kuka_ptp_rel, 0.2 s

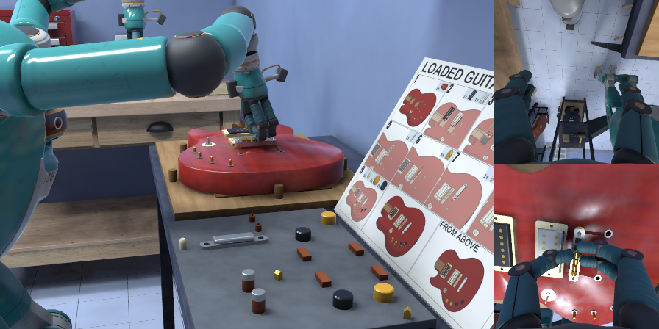R joints 114 48 -67 94 -96 92 -30, 566 -56 922, 22 2 -98, 18 -98 2, 5, tips 0 -13 130, 12 8 130, -12 10 131. L joints 112 121 -62 121 -63 102 -59, 341 417 1026, 1 0 -100, 0 -100 0, 126, tips 0 75 145, 12 -74 147, -12 -74 147. Torso joints 379. Base. Camera 287 -1158 1209, 21 93 -29, 98 -22 0

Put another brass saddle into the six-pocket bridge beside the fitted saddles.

R: GRIP(12.1)
R: SET_index({index_x 0.0, index_y 2.1, index_z 0.0})
R: SET_middle({middle_x 0.0, middle_y 1.6, middle_z 0.0})
